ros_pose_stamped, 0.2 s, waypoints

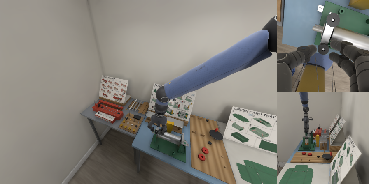R 584 83 175, -1 0 -100, 24 -97 -1, 28, tips 0 -25 176, 15 25 178, -15 25 178. Base. Camera 139 32 829, 75 35 -56, 42 -91 0
pose: {position: {x: 0.5840, y: 0.0827, z: 0.1755}, orientation: {x: -0.993, y: -0.121, z: 0.005, w: 0.002}}
gripper: {position: 0.0278}
thumb: {thumb_x: 0.0000, thumb_y: -0.0254, thumb_z: 0.1762}
index: {index_x: 0.0152, index_y: 0.0248, index_z: 0.1779}
middle: {middle_x: -0.0152, middle_y: 0.0250, middle_z: 0.1782}
base: {forward: 0.0000, left: 0.0000, turn_left: 0.000}

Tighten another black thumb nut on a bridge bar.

pose: {position: {x: 0.5819, y: 0.0842, z: 0.1765}, orientation: {x: -0.944, y: -0.329, z: 0.005, w: 0.001}}
gripper: {position: 0.0279}
thumb: {thumb_x: 0.0000, thumb_y: -0.0265, thumb_z: 0.1770}
index: {index_x: 0.0152, index_y: 0.0253, index_z: 0.1778}
middle: {middle_x: -0.0152, middle_y: 0.0249, middle_z: 0.1782}
